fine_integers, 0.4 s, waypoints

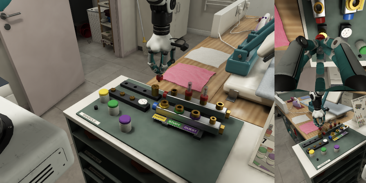R 694 0 150, 0 0 -100, -48 88 0, 8, tips 0 -12 145, 11 -4 145, 7 10 145, -7 10 145, -11 -4 145. Base. Camera 40 -318 538, 69 46 -56, 53 -85 -3
69377,-17,15005,7790,-30425,-36,830,0,-1189,14481,1141,-354,14547,729,986,14541,-733,987,14539,-1138,-382,14547,0,0,0

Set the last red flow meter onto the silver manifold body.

68964,-6519,16120,15941,-27074,-6,1788,0,944,12944,-1999,678,11909,-1168,-1563,11996,1217,-1659,11891,1992,707,11912,-7,6,0
